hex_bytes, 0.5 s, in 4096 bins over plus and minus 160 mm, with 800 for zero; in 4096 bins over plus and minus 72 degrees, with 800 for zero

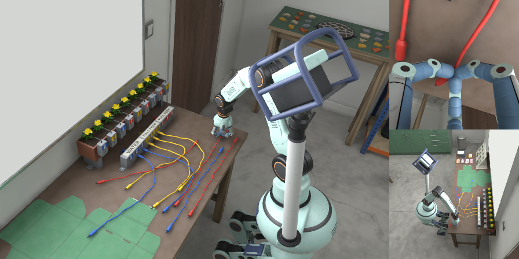R 236 1212 1370, 7 99 12, -87 0 50, 1, tips 0 -9 133, 6 5 133, -6 5 131. Base. Camera 1228, 5 65 75, 100 -8 0

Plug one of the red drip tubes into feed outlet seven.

7EA80074B800800800FFF8007F480380C80E80F7F680080F800800800
